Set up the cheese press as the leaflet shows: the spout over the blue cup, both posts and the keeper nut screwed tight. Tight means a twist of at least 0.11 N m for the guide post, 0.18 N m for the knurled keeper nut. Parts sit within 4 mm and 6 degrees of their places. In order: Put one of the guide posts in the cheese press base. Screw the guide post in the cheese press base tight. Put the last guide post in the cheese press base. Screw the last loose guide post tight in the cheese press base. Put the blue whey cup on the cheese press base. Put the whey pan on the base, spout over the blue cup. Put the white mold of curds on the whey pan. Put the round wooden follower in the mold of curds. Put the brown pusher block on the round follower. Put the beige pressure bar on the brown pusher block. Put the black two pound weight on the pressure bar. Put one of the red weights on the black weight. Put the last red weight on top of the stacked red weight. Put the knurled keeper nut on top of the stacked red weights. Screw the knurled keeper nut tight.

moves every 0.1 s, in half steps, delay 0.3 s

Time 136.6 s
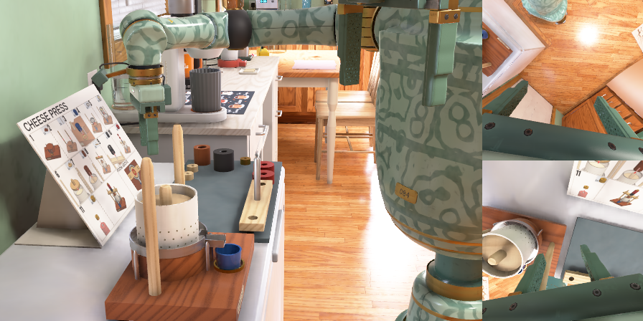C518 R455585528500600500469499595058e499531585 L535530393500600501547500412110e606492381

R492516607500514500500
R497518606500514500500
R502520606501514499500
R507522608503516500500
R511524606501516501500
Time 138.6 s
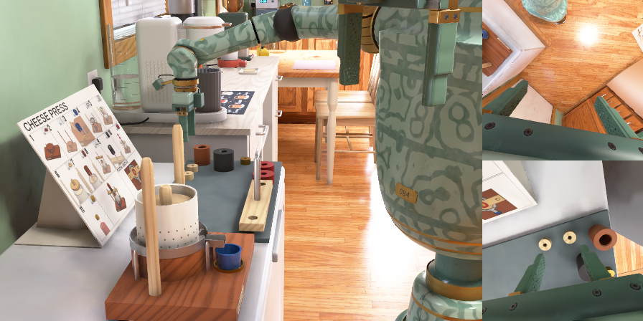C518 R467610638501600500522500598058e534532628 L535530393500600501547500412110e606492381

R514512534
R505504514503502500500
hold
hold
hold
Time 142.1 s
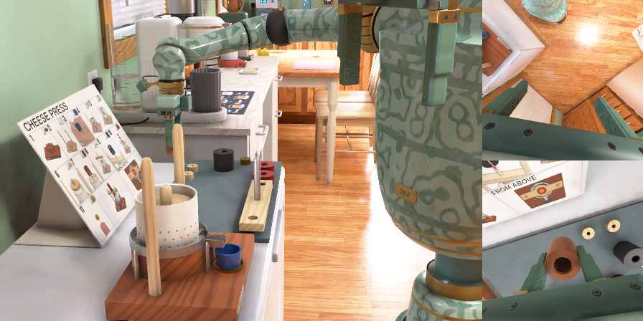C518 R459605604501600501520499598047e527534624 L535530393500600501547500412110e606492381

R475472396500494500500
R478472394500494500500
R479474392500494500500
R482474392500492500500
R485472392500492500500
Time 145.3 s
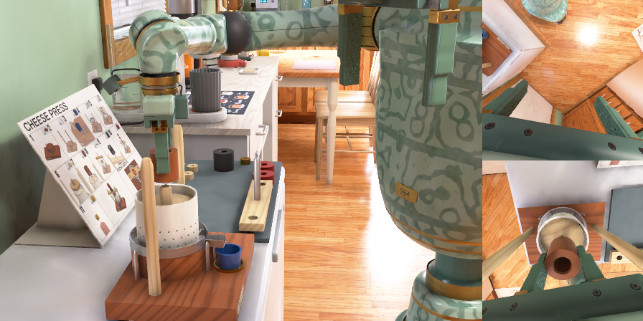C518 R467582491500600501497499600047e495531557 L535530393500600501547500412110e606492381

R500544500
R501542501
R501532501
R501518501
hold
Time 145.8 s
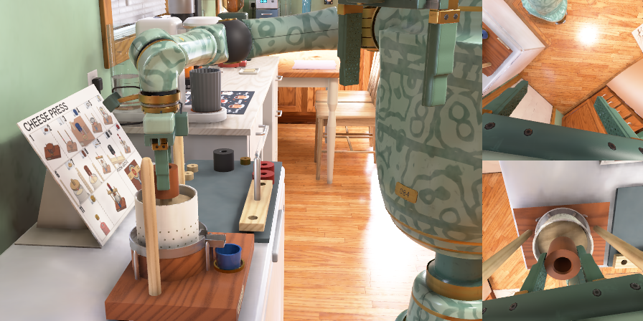C518 R467591491500600501497499600047e496535556 L535530393500600501547500412110e606492381

hold
R500500500500500500518
hold
hold
hold
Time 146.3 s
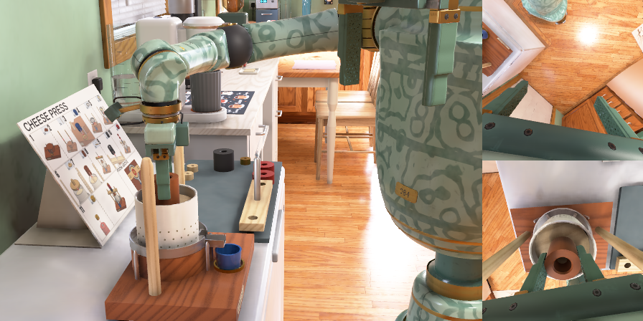C518 R467594491500600501497499600048e496537557 L535530393500600501547500412110e606492381

R501488501
R504466501
R514444509
R532430522
R552442539
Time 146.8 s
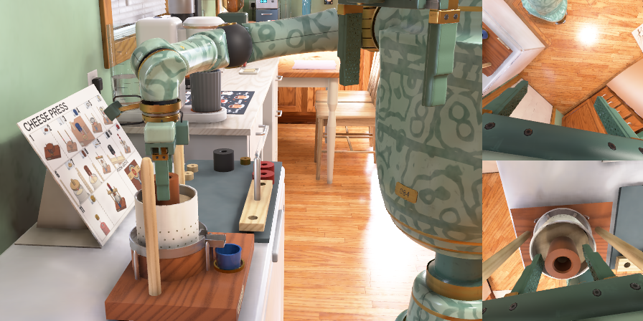C518 R467593491500600501497499600065e496537557 L535530393500600501547500412110e606492381

R568472556
R574500571e508514581
R568514582501500499500e515522591
R559518590
R554518593
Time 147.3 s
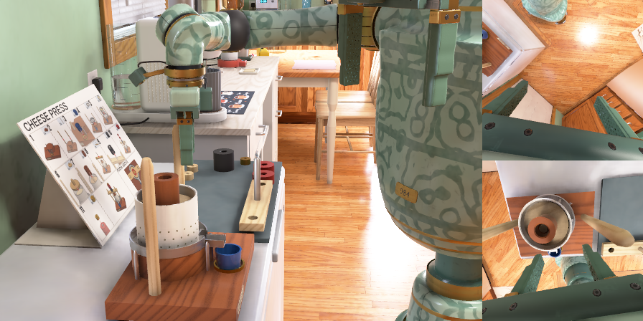C518 R479581500499600500497500600065e496531568 L535530393500600501547500412110e606492381

R551518596501500499500
R546520597
R544520600
R542520601
R541518603
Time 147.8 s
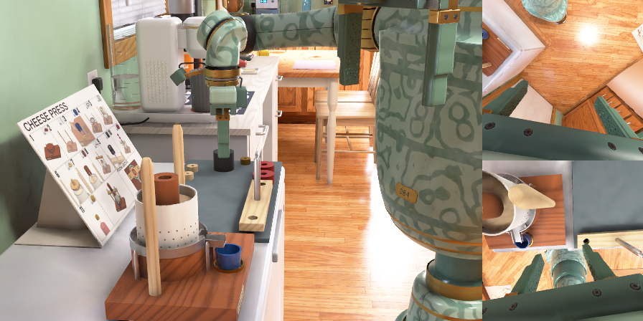C518 R493585523499600500496500600065e502535592 L535530393500600501547500412110e606492381

R539518601
R539518598503500500500
R538516594
R531514578
R523510558
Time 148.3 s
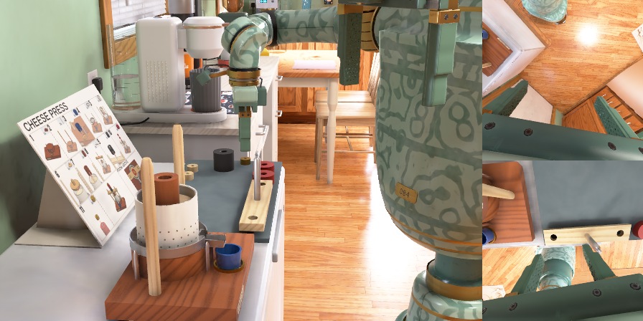C518 R504590549500600500496500600065e519534617 L535530393500600501547500412110e606492381

R514506534
R505502514
hold
hold
R501520499500500500476
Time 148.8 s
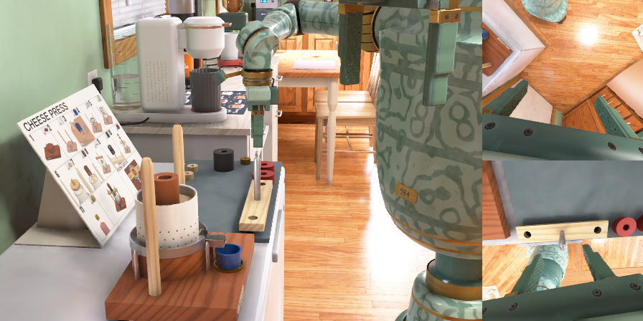C518 R510593565500600501496499600065e537528630 L536530393500600501547500412110e606492381

R503542497
R503562497
R500572497
R499572499
R500562500
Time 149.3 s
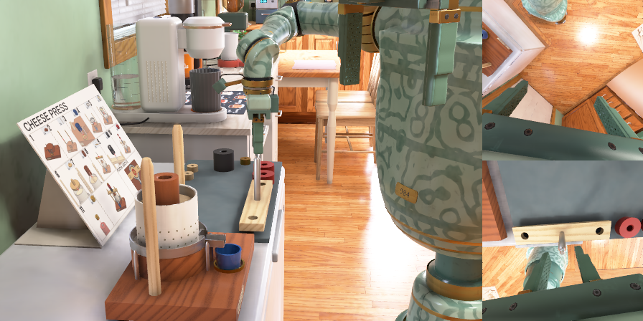C518 R511599565500600501496499600041e537529630 L535530393500600501547500412110e606492381

R500550500
R500538500
R500522500
hold
hold
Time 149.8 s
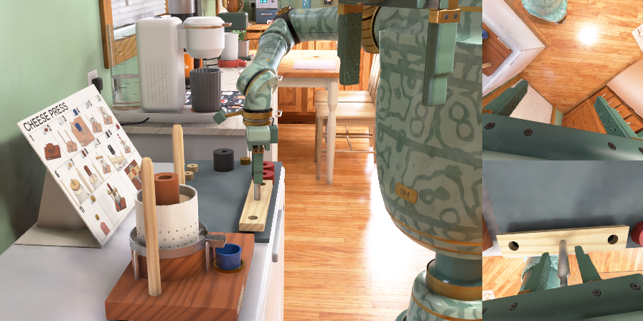C518 R510615564500600501496499600041e533534628 L535530393500600501547500412110e606492381

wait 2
R501498501500500500460
hold
R500500500
hold
R500496500500500500500
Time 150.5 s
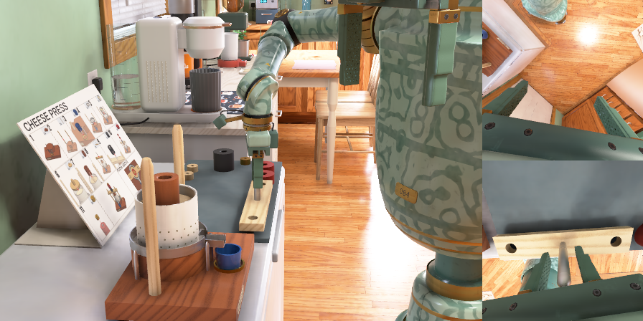C518 R511617565500600501496499600039e532535627 L535530393500600501547500412110e606492381

R499476496
R497450489
R491426473
R484412454
R477410436
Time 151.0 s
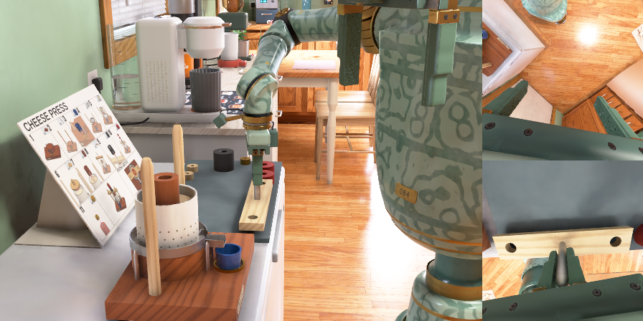C518 R510616564501600501496499600015e533534627 L535530393500600501547500412110e606492381

R473414426e436502451
R470420420e429494441
R470422417
R470424417
R470424417
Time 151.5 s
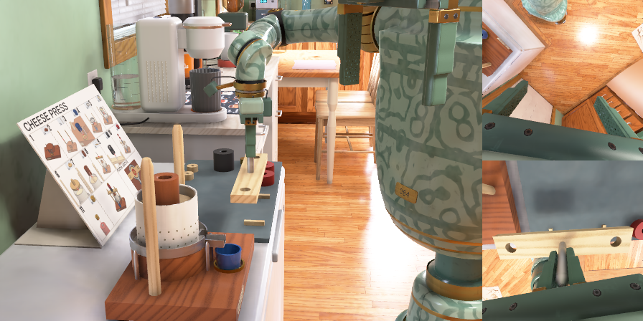C518 R505595552501600501496499600015e523534621 L535530393500600501547500412110e606492381

R469426419497500500500
R467426417
R466426419
R463428419
R460432419
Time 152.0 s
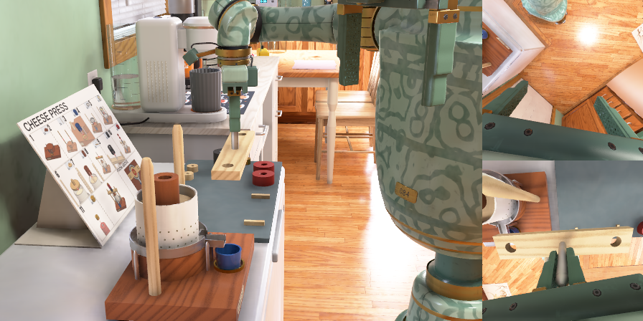C518 R497575530501600501496499600015e506530600 L535530393500600501547500412110e606492381

R458434419
R449438421
R441446424
R430462431499500501500
R426482441
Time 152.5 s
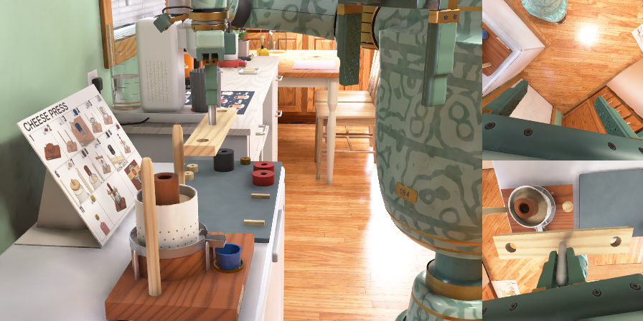C518 R486557509501600501497499600015e497518577 L535530393500600501547500412110e606492381

R441504459
R464518477
R483518494
hold
R500498503500500500500
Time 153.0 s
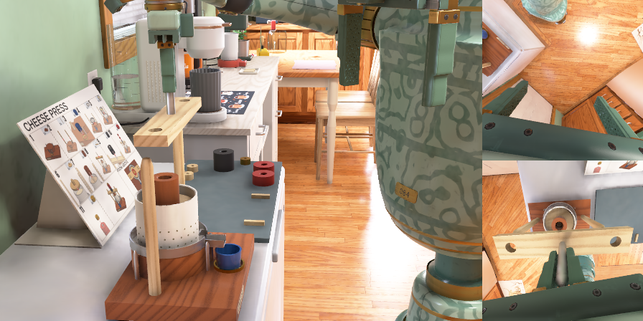C518 R469550492501600501497499600015e497510556 L535530392500600501547500412110e606492381

hold
hold
R500508500
R499520501
R499532501
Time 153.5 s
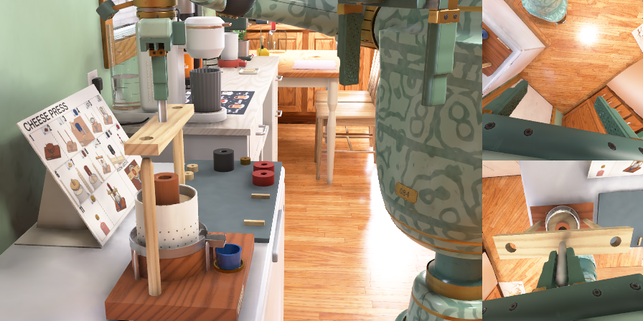C518 R467552491500600501496499600015e497511554 L535530393500600501547500412110e606492381

R500538500
R501544501
R501544501
R501544501
R501542501
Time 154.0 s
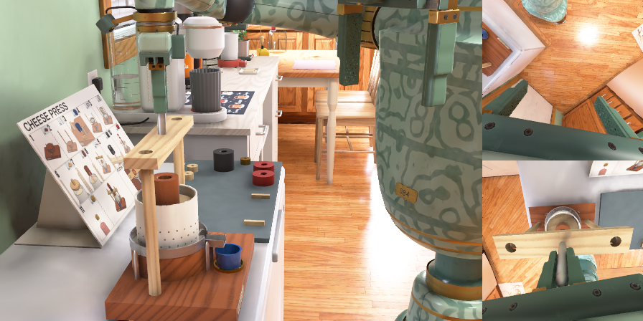C518 R466559491500600501496499600015e496516555 L535530393500600501547500412110e606492381

R501536501
R500526500
R500512500
hold
R503500500
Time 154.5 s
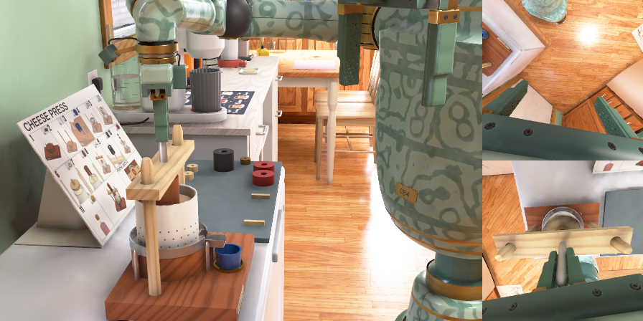C518 R466571491500600501496499600015e495523556 L535530393500600501547500412110e606492381

hold
R501502501500500500540
R501502501500500500540
R501502501500500500540
R500500500500500500533
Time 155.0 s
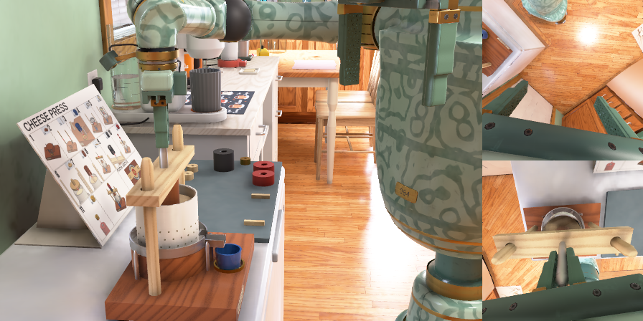C518 R466572491500600501496499600015e495524556 L535530393500600501547500412110e606492381

hold
hold
R504494501
R514482506
R527470513500502500500
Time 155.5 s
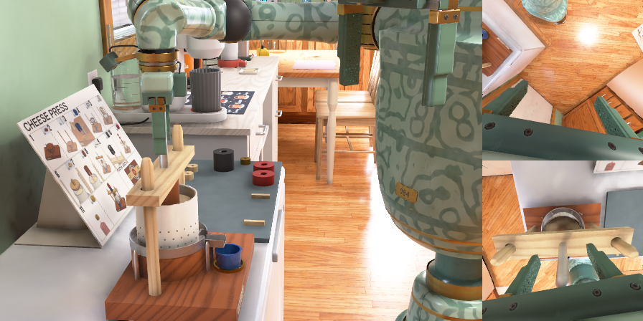C518 R466573491500600501496499600077e495524556 L535530393500600501547500412110e606492381

R553478526500504500500
R574498542500506500500
R567516566500506500500e504530582
R548528587
R532532600500504497500
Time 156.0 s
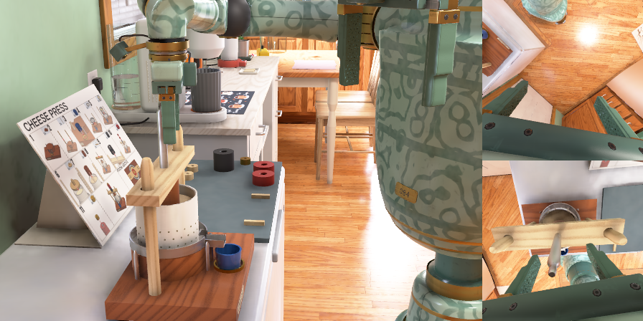C518 R472569493499600501498499600077e495522561 L535530393500600501547500412110e606492381

R522534604
R517534606501506499500
R514534606501508499500
R511534606500510500500
R508534606500508500500
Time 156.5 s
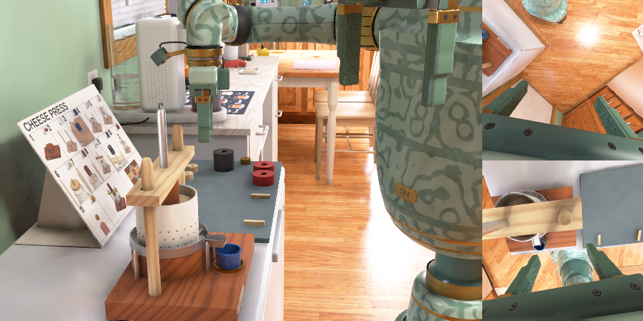C518 R484575515499600500502500600077e499529585 L535530393500600501547500412110e606492381

R507534605501508499500
R507532605501508499500
R507532605501508499500
R504532605500508500500
R504534605500508500500
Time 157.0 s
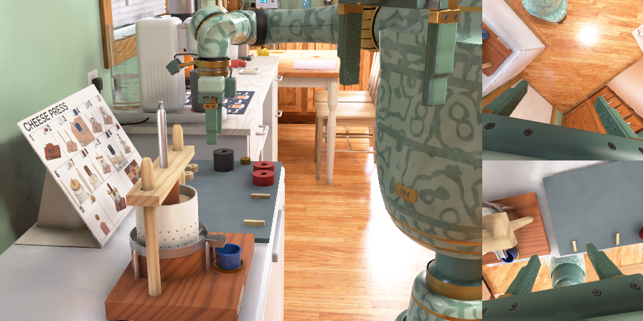C518 R487584543500600500509500600077e513533610 L535530393500600501547500412110e606492381

R502532606501506501500
R501532605501506501500
R501532605500506500500
R502532603500506500500
R501532605500506500500
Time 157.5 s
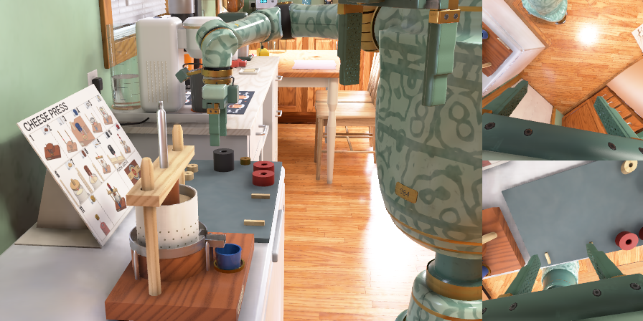C518 R489593570500600500516500599077e532530627 L535530393500600501547500412110e606492381

R501532605500506500500
R501532605501508501500e538492513
R500532603501508501500
R500532603500506500500
R501532605500506500500
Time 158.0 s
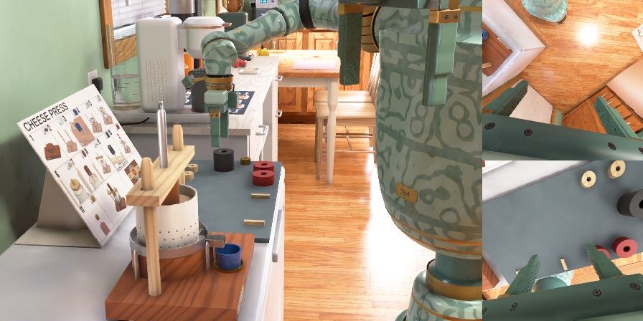C518 R489602598500600499521501598077e547524635 L535530393500600501547500412110e606492381

R501530602500506500500
R501530599501506501500
R501528591501506501500
R502522571
R501514550
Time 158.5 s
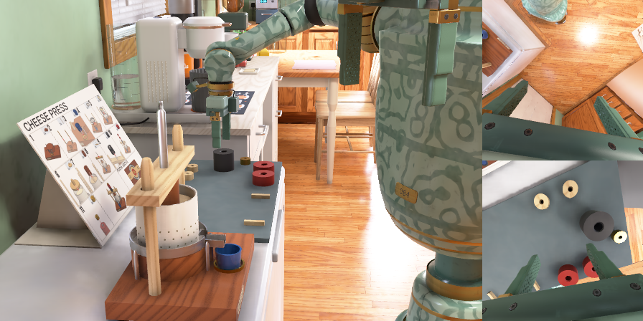C518 R489611625500600499527501596077e553523636 L535530393500600501547500412110e606492381

R501506524
R501502507
R500500500500502500500
hold
hold
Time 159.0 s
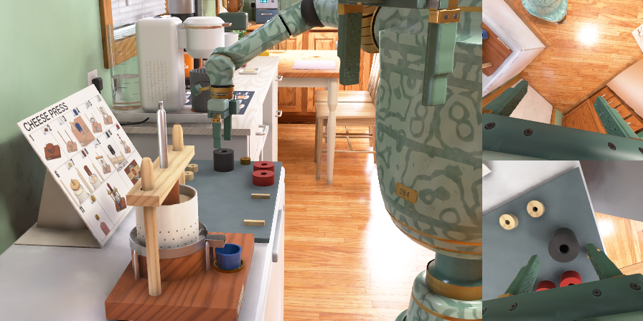C518 R489616642500600499530501595077e552524636 L535530393500600501547500412110e606492381

hold
hold
hold
R501500499
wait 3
R503518500503500500500
R504538501
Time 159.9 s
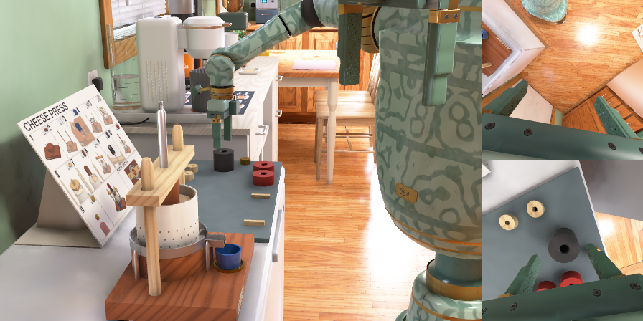C518 R489616642500600499531501595077e551524636 L535530393500600501547500412110e606492381

R501544501
R500538500
R501522501
R501506499
hold
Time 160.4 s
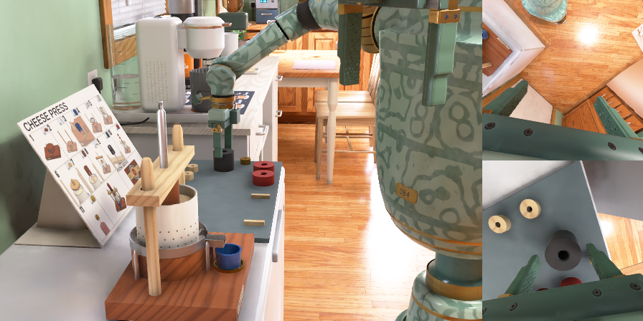C518 R490623642500600501531500595077e549526635 L535530393500600501547500412110e606492381

hold
R501500501500500500460
R501500501500500500460
R500500500500500500460
R501498499500500500490
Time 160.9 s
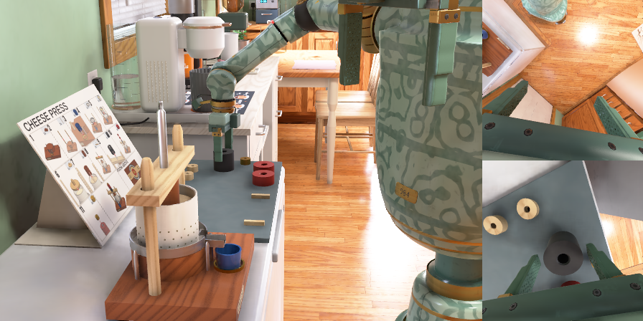C518 R490625642500600501531500595077e547526635 L535530393500600501547500412110e606492381

R500496497500500500490
R499478493500498500490
R499454482e521490507
R495436457500494500500e528490509
R491424431500492500500
R486426413500490500500
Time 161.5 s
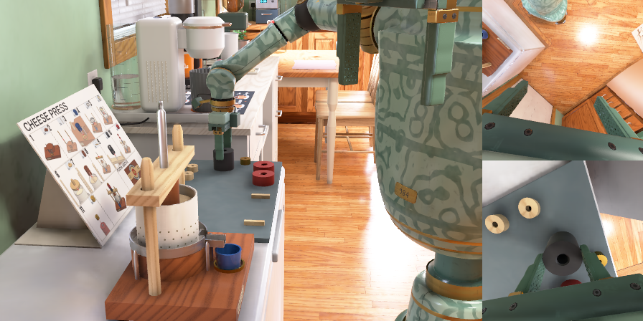C518 R490623641500600501530499595057e548526635 L535530393501600501547500412110e606492381

R485434406499492501500
R485440404499492501500
R488440404499492501500
R488438404500492500500
R488438404500492500500
